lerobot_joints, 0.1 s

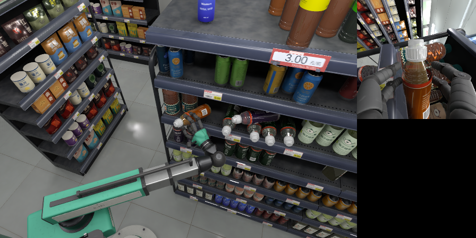R joints 98 95 101 99 -107 -76, 193 -632 1256, 98 15 15, -11 -22 97, 61, tips 18 -38 147, 18 39 147, -18 40 147, -18 -39 146. Torso joints 889. Camera -429 -350 2120, 59 -22 -78, -42 -91 -6
{"j1.pos": 98.2, "j2.pos": 95.3, "j3.pos": 101.5, "j4.pos": 99.1, "j5.pos": -107.0, "j6.pos": -75.8, "grip.pos": 49, "thumb_x.pos": 18.4, "thumb_y.pos": -38.4, "thumb_z.pos": 147.1, "index_x.pos": 18.4, "index_y.pos": 38.8, "index_z.pos": 146.8, "middle_x.pos": -18.4, "middle_y.pos": 39.6, "middle_z.pos": 146.8, "ring_x.pos": -18.4, "ring_y.pos": -38.8, "ring_z.pos": 146.4, "t1.pos": 889.0}

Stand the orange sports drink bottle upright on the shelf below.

{"j1.pos": 98.2, "j2.pos": 95.7, "j3.pos": 101.9, "j4.pos": 99.1, "j5.pos": -107.2, "j6.pos": -76.0, "grip.pos": 33, "thumb_x.pos": 18.4, "thumb_y.pos": -27.7, "thumb_z.pos": 146.6, "index_x.pos": 18.4, "index_y.pos": 26.9, "index_z.pos": 146.8, "middle_x.pos": -18.4, "middle_y.pos": 36.6, "middle_z.pos": 146.8, "ring_x.pos": -18.4, "ring_y.pos": -33.1, "ring_z.pos": 146.9, "t1.pos": 889.0}
